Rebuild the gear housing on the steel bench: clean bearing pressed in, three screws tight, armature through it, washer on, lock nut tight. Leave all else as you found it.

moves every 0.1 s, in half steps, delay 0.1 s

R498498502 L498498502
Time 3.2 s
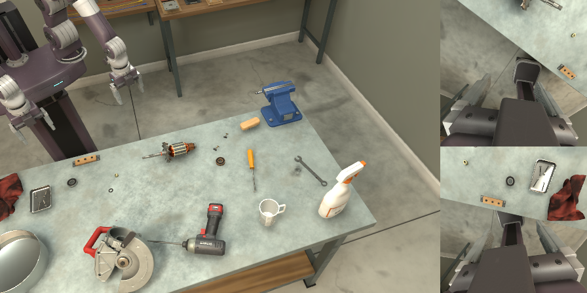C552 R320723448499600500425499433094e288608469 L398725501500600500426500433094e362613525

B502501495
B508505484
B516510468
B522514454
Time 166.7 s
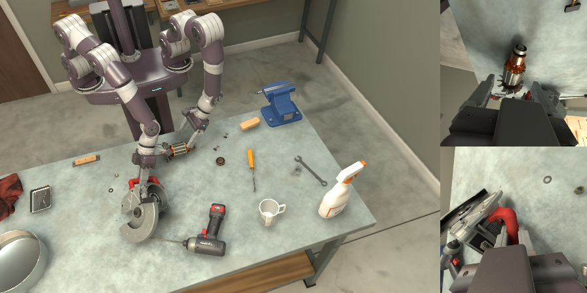C552 R411764417476580445446536576022e395661477 L451758468446579471546500411080e482644485

L475528489500504502500
L472534487498504502500
L468540486
L470536486500502500500
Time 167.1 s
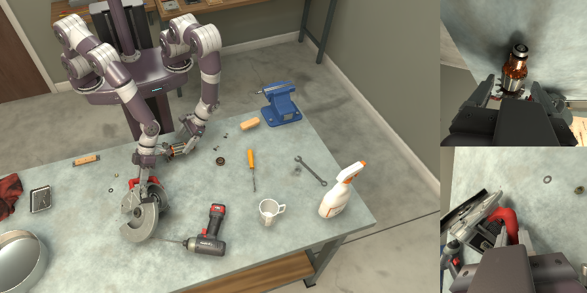C552 R411764417476580445446536576022e395661477 L446764465444578473544500410080e480650480

L473530491
L479524492
L487518496
L490510498
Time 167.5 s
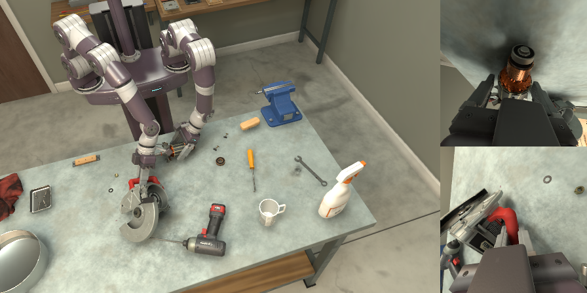C552 R411764417476580445446536576022e395661477 L440772462443578473543500410080e475659474

L494506499
hold
hold
L500498502498500500460
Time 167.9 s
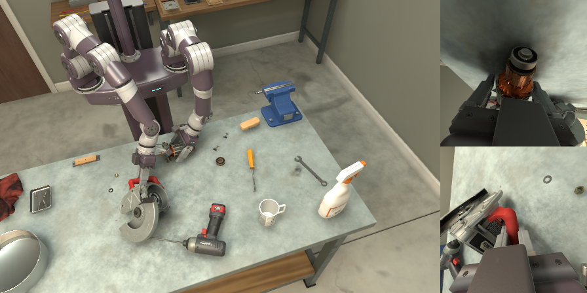C552 R411764417476580445446536576022e395661477 L439774462443578473543500410080e474660473

L500498502498500500460
L500498502500500500460
L500498500500500500490
L500498500500500500490
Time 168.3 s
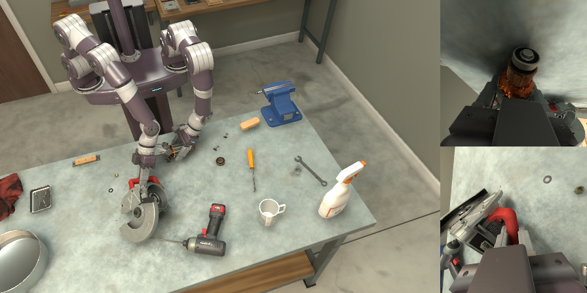C552 R411764417476580445446536576022e395661477 L439774462443578473543500410062e475660473

L500498500500500500490
hold
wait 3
L500490500
L500480502
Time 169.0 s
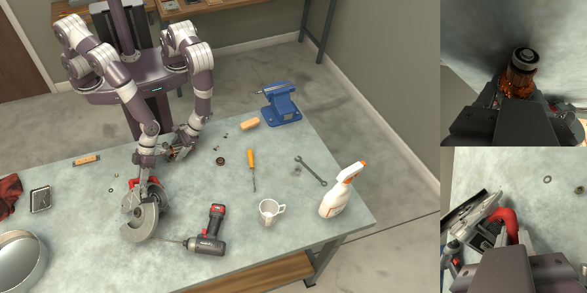C552 R411764417476580445446536576022e395661477 L439774462443578473543500410062e475660473

L499462504
L500450510502502498500
L504444525505510495500
L511438543510516490500
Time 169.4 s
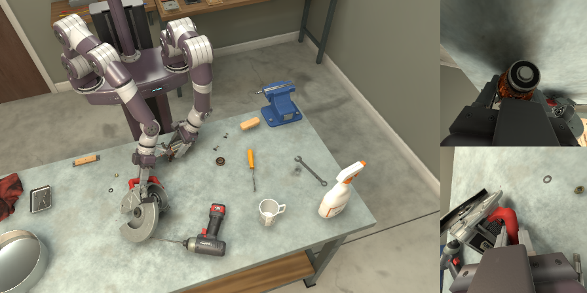C552 R411764417476580445446536576022e395661477 L440768463444579474543501409062e473653476

L526442558515524482500
L541452568517530473500
L558460559513532464500
L578462540508532455500
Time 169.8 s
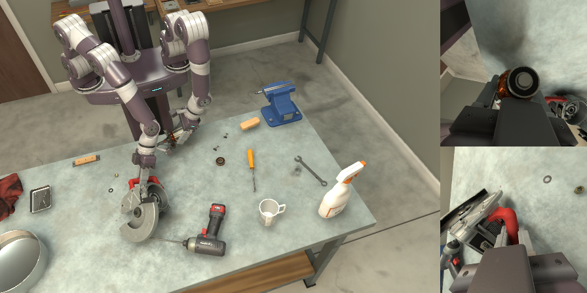C552 R411764418476580445446536576022e395661476 L447756476455589494524506403062e470633487

L590466510499528451500e474452544
L595466481488526451500e474462542
L590462453480524454500e479472535
L579458431473520459500e484480523
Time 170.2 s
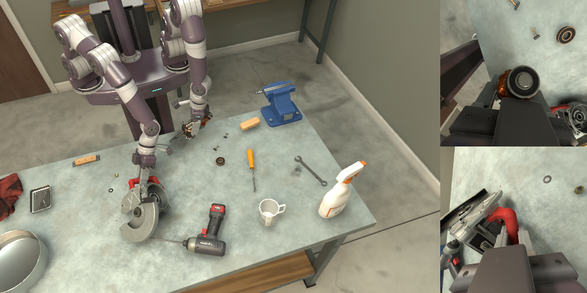C552 R411764418476580445446536576022e395661477 L465750478484599498506499400062e466625494

L568456417468520466500e487488518
L555454406465520471500
L539456405465518478500
L527456405464520483500
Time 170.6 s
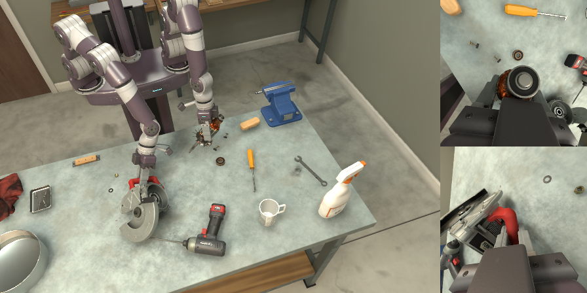C552 R411764418476580445446536576022e395661477 L481741457510596474486476404062e462623500

L516454399462524487500
L505448393463524491500
L491448391464528496500
L481450391465532500500
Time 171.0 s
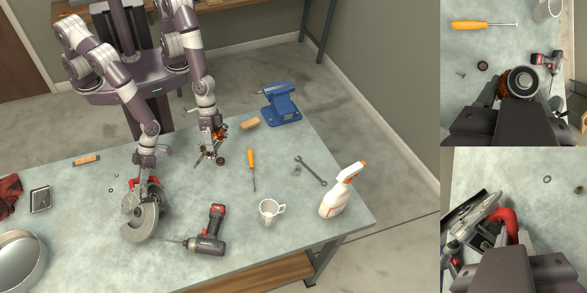C552 R411764418476580445446536576022e395661477 L484735438510587452470457415062e459633508

L468454397467536504500
L456460405472540509500
L446470415478542510500e516542454
L442480429484542511500
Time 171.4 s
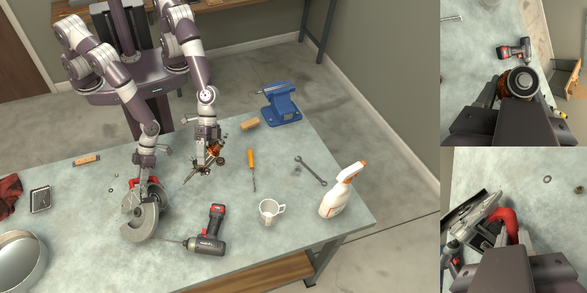C552 R411764418476580445446536576022e395661477 L477729415491575434453438437062e459647506

L442492447488534510500
L449502464492526509500
L459508480495516505500
L467510492
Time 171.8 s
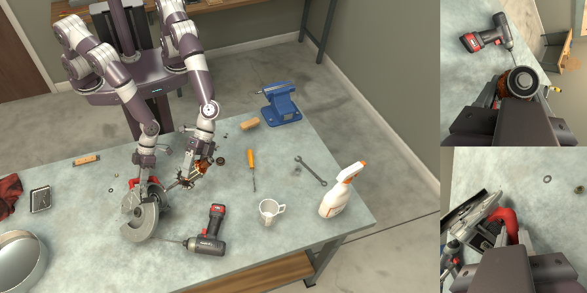C552 R411764418477580445446536576022e395661477 L463730401466568435444430456062e462655495

L476506498
L484500499
L494496501
hold
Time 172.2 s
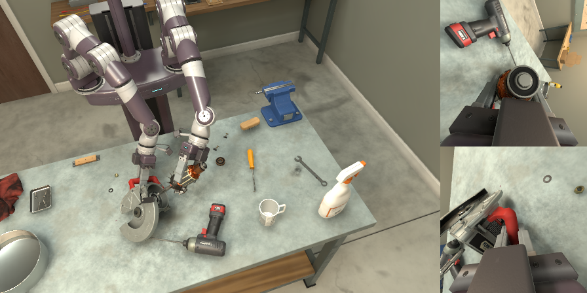C552 R411764418476580445446536576022e395661477 L459733400465567435443429457062e460657494

L500492502
hold
hold
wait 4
L499494504498502500500
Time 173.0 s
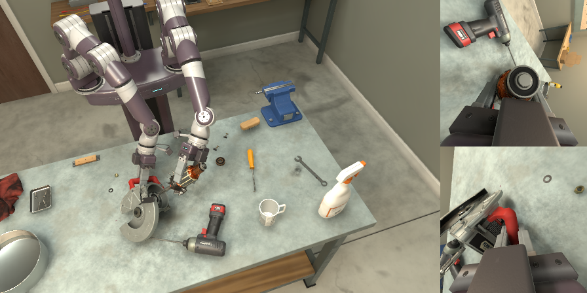C552 R411764418477580445446536576022e395661477 L459733400465567434443429458062e460657494

L499496506496502501500
L499502508494500501500
L497506508494500501500
L493508507494502501500
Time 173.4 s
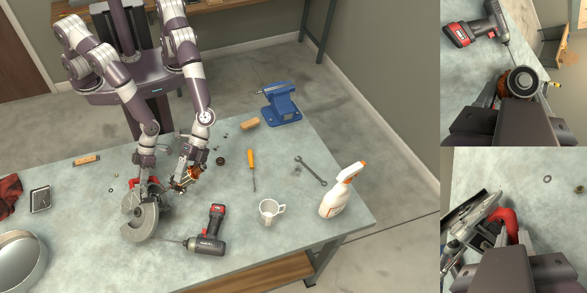C552 R411764418477580445446536576022e395661477 L459735401464565432443428461062e460659495

L489512506494502499500
L485512505e497510495
L483508503498500502500e496506491
L482508501498500502500e495506493
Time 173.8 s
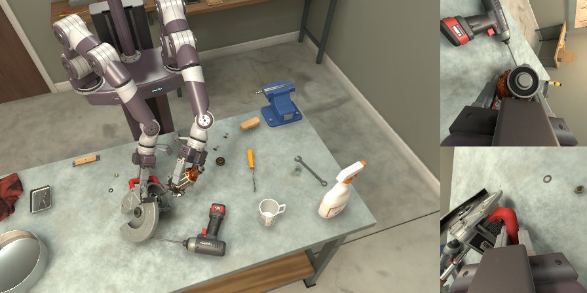C552 R411764418477580445446536576022e395661477 L456738401464563431443427463062e460661495

L481508503e493508493
L485504503e495504493
L487500502e497502493
L491498503e497500493
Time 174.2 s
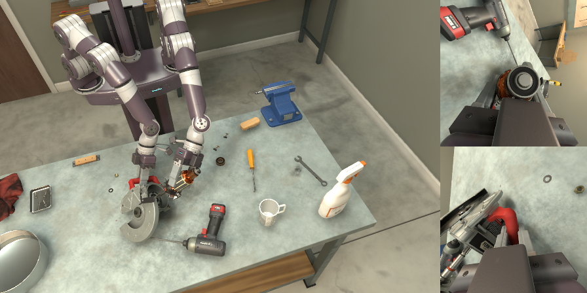C552 R411764418477580445446536576022e395661477 L453741401464562431443426463062e459663494

L495498503e499500494
L497496504e501500496
Le501498496
hold
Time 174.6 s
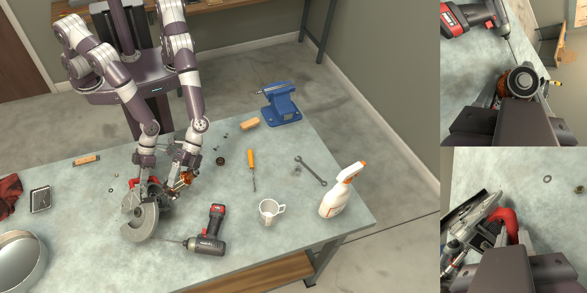C552 R411764418477580445446536576022e395660477 L452742401464562431443426463062e458663493

hold
hold
L496494501
L492498501
L489500502498500500500
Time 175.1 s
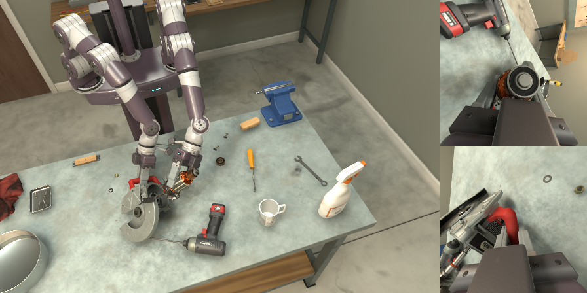C552 R411764418477580445446536576022e395660477 L452742401464562431443426463062e458663493

L491498503
L491498503
L491500503
L491500503
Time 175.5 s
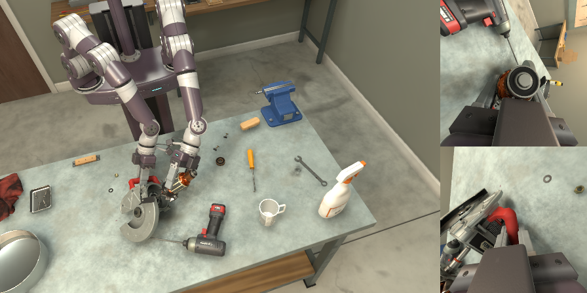C552 R411764418477580445446536576022e395660477 L450744400464562431443426463062e457664493

L492500501
hold
L497494504
hold
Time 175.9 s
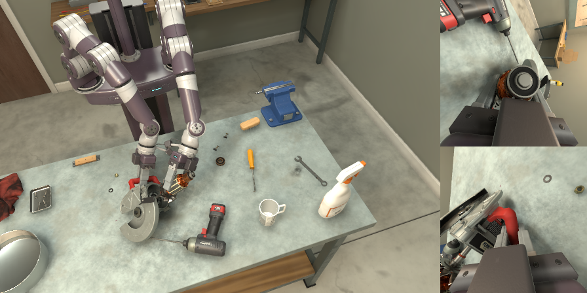C552 R411764418477580445446536576022e395660477 L448745400464562431443426463062e456665493

hold
R500498502500500500500
hold
hold
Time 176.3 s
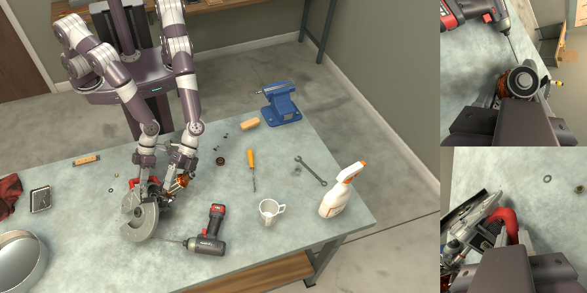C552 R411764418477580445446536576022e395660477 L448745400464562431443426463062e456665493

hold
R499498504500500500500
hold
hold
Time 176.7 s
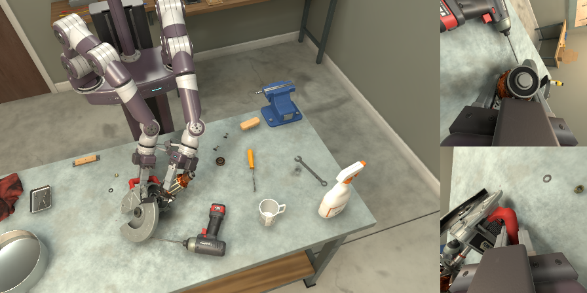C552 R411764418477581445446536576022e395660477 L448745400464562431443426463062e456665493

hold
R497498504500500500534
hold
hold
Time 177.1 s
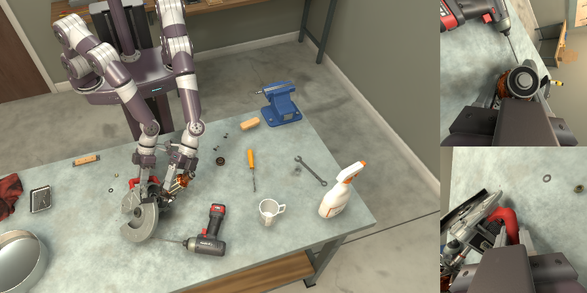C552 R411764418477581446447536577054e395660477 L448745400464562431443426464062e456665493

hold
hold
R501494504498498500500
R503488507500498502500
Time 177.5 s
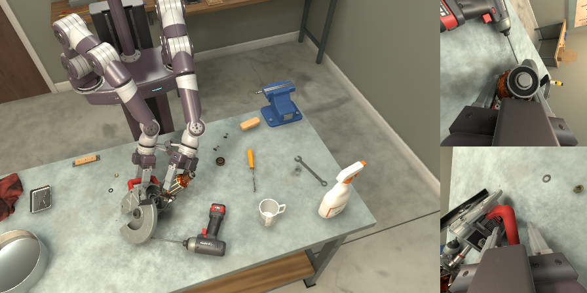C552 R412763418477580445446536576056e395660477 L448745400464562431443426464062e456665493

R503476517500498502500 L499492504
R503462527500498500500
R499446538500496500500 L499492504498500498500
R493430550500492500500
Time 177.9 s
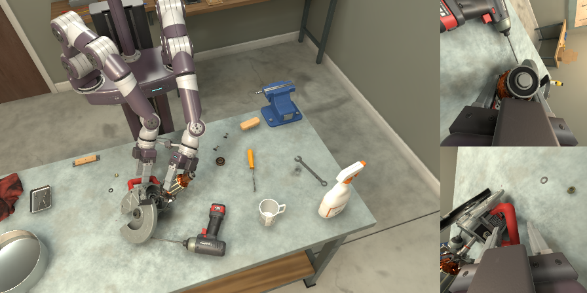C552 R413757422477580445444536575056e395656479 L448745400464562431443426464062e456665493

R480416555500490500500
R466410553500490500500
R456424533500494500500
R450446505
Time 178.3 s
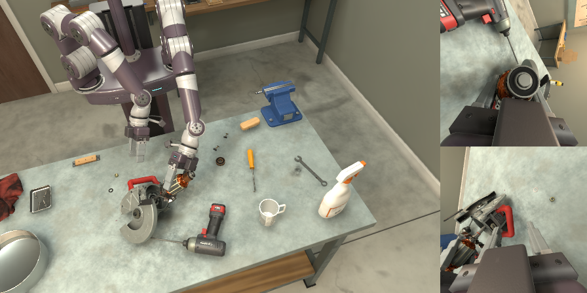C552 R407738433483580443439537570056e382637492 L448745400464562430443426464062e456665493

R454472475502506502500
R459498454502512502500 L499494504500500500500
R470512454500512502500
R482516464500510502500
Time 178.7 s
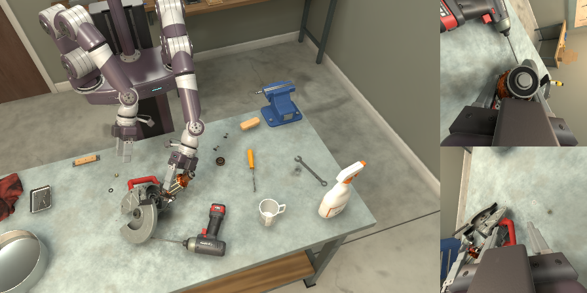C552 R398736425479581445443536574056e379636488 L448745400464562430443426464062e456665493

R489510480
R495502495498502500500
hold
hold
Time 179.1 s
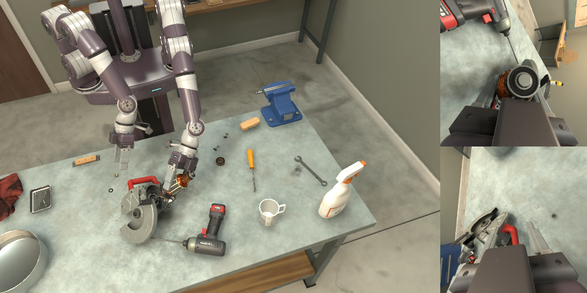C552 R397738422477580445445536575056e380637486 L448745400464562430443426464062e456665493

hold
hold
hold
hold
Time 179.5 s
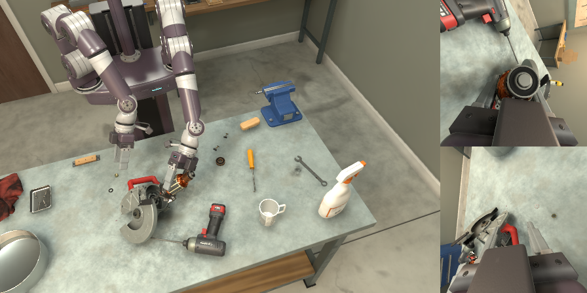C552 R397738422477580445445536575056e380637486 L448745400464562430443426464062e456665493

L497494504
L495496503
L493498503e499502492
L491500503e498500489
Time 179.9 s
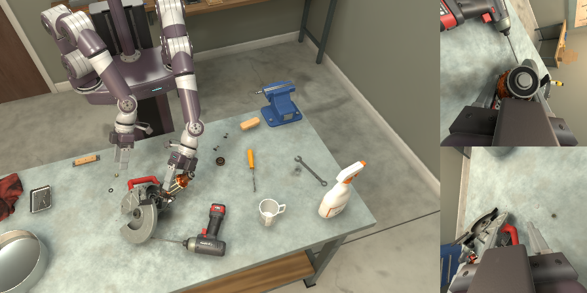C552 R397738422477580445445536575056e380637486 L447746400464562430443426464062e456665493

L491500503e497500491
L491500503e497502493
L491500503e497504495
L491498503e496504497
